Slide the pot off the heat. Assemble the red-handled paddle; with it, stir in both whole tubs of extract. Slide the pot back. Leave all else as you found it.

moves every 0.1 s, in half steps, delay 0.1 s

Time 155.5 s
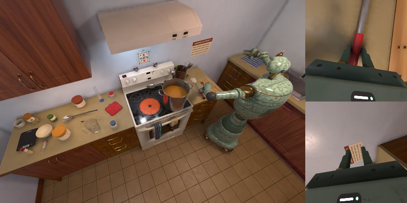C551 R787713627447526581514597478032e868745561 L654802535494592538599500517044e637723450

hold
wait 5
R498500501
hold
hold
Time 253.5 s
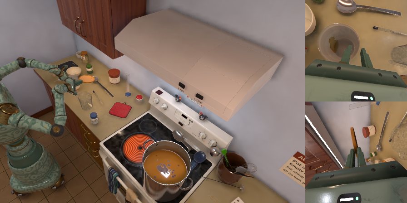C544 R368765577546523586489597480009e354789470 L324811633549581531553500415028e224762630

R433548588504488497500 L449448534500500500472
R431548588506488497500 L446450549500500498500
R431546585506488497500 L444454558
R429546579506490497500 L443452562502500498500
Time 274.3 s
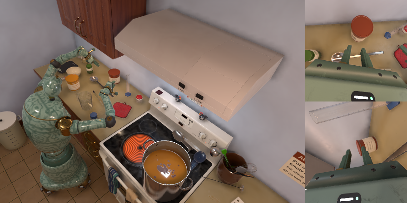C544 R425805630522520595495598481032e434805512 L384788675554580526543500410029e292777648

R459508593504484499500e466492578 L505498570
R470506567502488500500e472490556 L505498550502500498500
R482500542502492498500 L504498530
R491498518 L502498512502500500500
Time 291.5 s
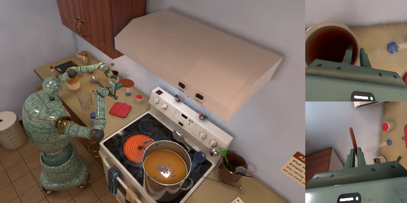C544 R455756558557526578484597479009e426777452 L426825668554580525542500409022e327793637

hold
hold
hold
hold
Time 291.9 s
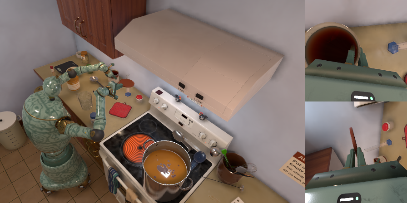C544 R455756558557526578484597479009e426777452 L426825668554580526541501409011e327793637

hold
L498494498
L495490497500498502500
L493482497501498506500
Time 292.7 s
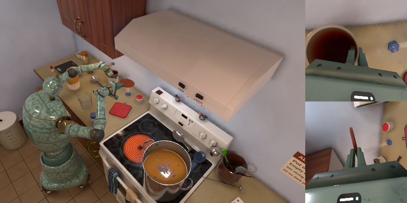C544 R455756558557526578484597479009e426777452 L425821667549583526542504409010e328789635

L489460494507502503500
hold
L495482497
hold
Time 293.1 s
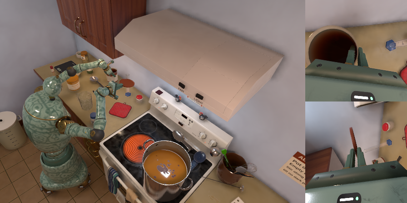C544 R455756558557526578484597479009e426777452 L423816667549583527542505409010e327787635

hold
L496488499507500503500
L495488497509500502500
hold
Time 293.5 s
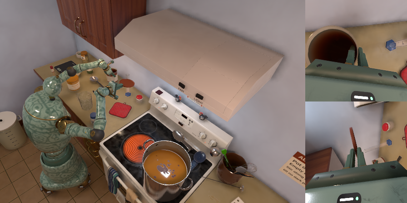C544 R455756558557526578484597479009e426777452 L423817667549583527542506409010e327787635

hold
L494488499
hold
L495488497507500503500
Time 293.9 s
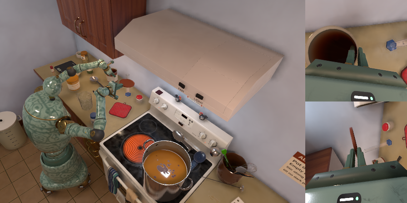C544 R455756558557526578484597479009e426777452 L423817667549583528542506409011e327787635

hold
hold
hold
L489480496
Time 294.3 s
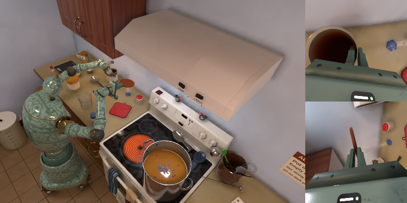C544 R455756558557526578484597479009e426777452 L423816667548583528542507409011e327786635

L484468493
L473452487
L464438482
L460428481
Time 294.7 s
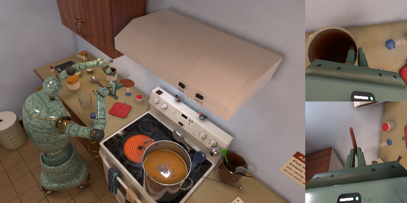C544 R455756558557526578484597479009e426777452 L420811665548583529542507409011e323782637

L459426479
L459428477
L457430476
L451434467
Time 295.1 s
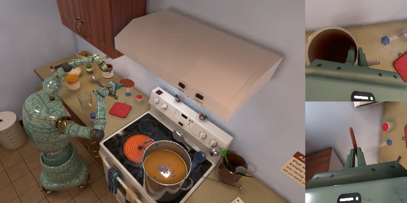C544 R455756558557526578484597479009e426777452 L412797661548583529542507409011e315774638

L446442451
L439452434
L432460421
L429466416
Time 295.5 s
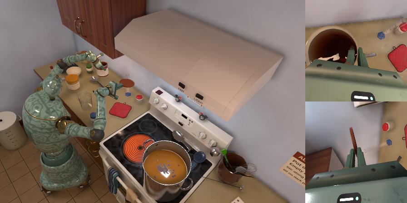C544 R455756558557526578484597479009e426777452 L400787650548583529542507410011e304768641

L431466413
L436462419
L441456426
L453446438
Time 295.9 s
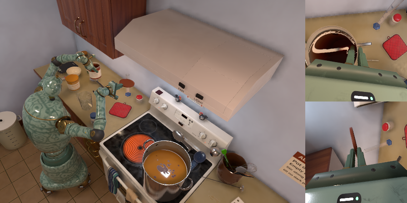C544 R455756558557526578484597479009e426777452 L386781633548583529542507410011e296763640

L468434447
L482424459
L490416467
L493412473
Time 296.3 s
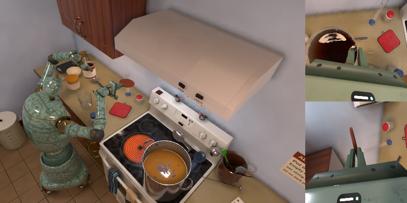C544 R455756558557526578484597479009e426777452 L380768622548583529542507409011e295753633

L495412472
L495414474
L495422476
L497440482
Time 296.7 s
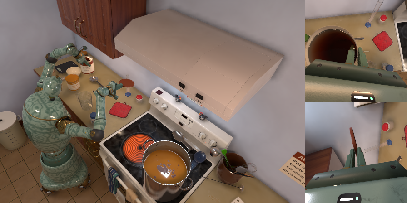C544 R455756558557526578484597479009e426777452 L380751617548583529542507409011e297744623

L496460489
L495478495
L495488497
hold
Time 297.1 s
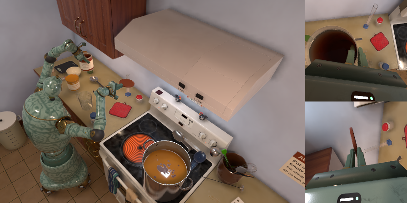C544 R455756558557526578484597479009e426777452 L380745616548583529542507409011e298742620

hold
hold
hold
hold
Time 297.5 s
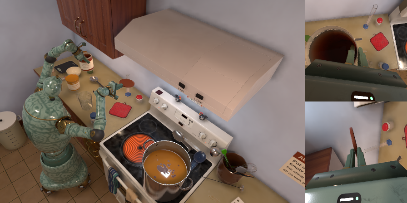C544 R455756558557526578484597479009e426777452 L380745615548583529542507409011e298742620

L493492497
hold
hold
hold
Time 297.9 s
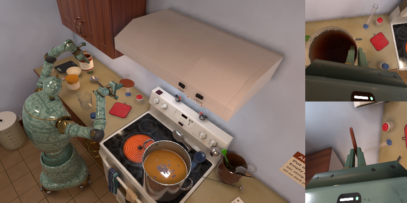C544 R455756558557526578484597479009e426777452 L380745616548583529542507409011e298742620

L495492497
R498500498
Re497494496 L495492497e500494502
Re497488493 Le499490504
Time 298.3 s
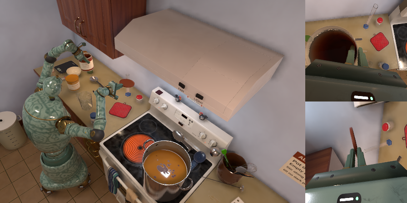C544 R455756558557526578484597479009e426776452 L380745616548583529542507409011e298742621

Re497486493 Le494484503
R497500496e497486493 L495494497e492482502
Re494482491 Le492480502
Re494480489 Le492478502
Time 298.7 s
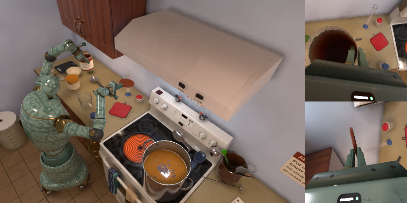C544 R455756558557526578484597479009e425773450 L380745615549582528542507409011e297740623

Re494478489 Le490474502
R497500496e492476489 Le490474502
Re492472489 Le491478506
Re495484495 Le493480497
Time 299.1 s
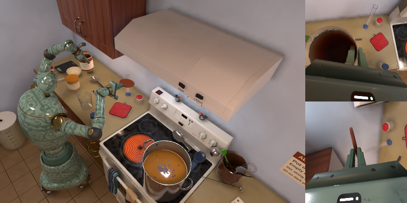C544 R455756558557526578484597479009e423767447 L380745615549582528542507409011e296736625

Re499484494 L495492497e490474502
Re494472491 Le488468502
Re492470491 Le490470502
Re494470491 Le492470502
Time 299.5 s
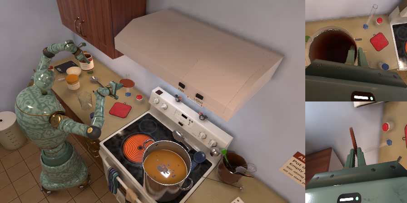C544 R455756558557526578484597479009e422762446 L380745615549582528542506409011e294732627

Re494470491 Le492470502
Re495468493 L495490497e490470502
Re495468493 Le492470502
R495496497e495468495 Le493472503
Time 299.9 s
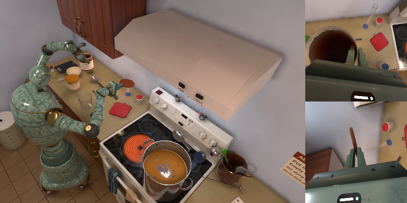C544 R455756558557526578484597479009e421755444 L380745615549582528541506409011e292727629

R497496496e497482496 Le495478497
Re499482496 L496490499e492472500
Re497474496 Le492470500
Re498480498 Le495476497
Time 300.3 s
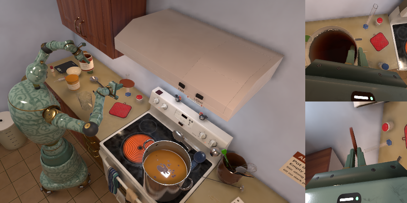C544 R455756558557526578484597479009e420750443 L380745616549582528541506409011e291724630

R495496497 L493490495
hold
Le498490498
Re500492500 L495486497e495486497
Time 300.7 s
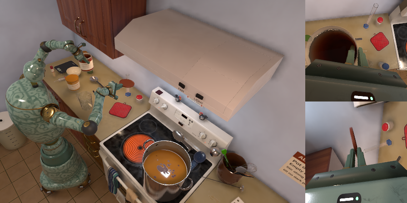C544 R455756558557526578484596479009e420749443 L380745615548583528542507409011e291723630

Le498490498
hold
hold
hold
